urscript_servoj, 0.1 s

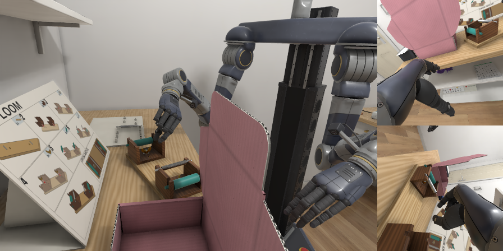R joints 17 24 -12 107 41 -81 -75, 546 -144 118, 63 -4 -78, 28 94 18, 11, tips 15 29 125, 15 65 126, 6 43 74, -10 40 66, -22 39 59. L joints 35 7 -1 113 45 -88 -31, 442 258 48, 18 -31 -93, -95 20 -25, 96, tips 15 12 123, 21 -106 124, 4 -106 125, -13 -107 122, -28 -104 102. Torso joints 520. Base. Camera 926 368 391, -66 -67 -34, -72 69 3
servoj([0.2914, 0.4215, -0.2060, 1.8692, 0.7111, -1.4114, -1.3041]) # right
rq_move(227) # right
set_thumb([0.015, 0.029, 0.125]) # right
set_index([0.015, 0.065, 0.126]) # right
set_middle([0.006, 0.043, 0.074]) # right
set_ring([-0.010, 0.040, 0.066]) # right
set_little([-0.022, 0.039, 0.059]) # right
servoj([0.6090, 0.1210, -0.0134, 1.9805, 0.7884, -1.5397, -0.5348]) # left
rq_move(0) # left
set_thumb([0.015, 0.012, 0.123]) # left
set_index([0.021, -0.106, 0.124]) # left
set_middle([0.004, -0.106, 0.125]) # left
set_ring([-0.013, -0.107, 0.122]) # left
set_little([-0.028, -0.104, 0.102]) # left
set_torso([0.520])
set_base([0.000, 0.000, 0.0000])

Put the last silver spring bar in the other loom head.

servoj([0.3958, 0.4101, -0.1552, 1.8993, 0.7408, -1.5038, -1.3717]) # right
rq_move(228) # right
set_index([0.015, 0.066, 0.126]) # right
set_middle([0.006, 0.043, 0.075]) # right
set_base([0.000, 0.000, 0.0002])
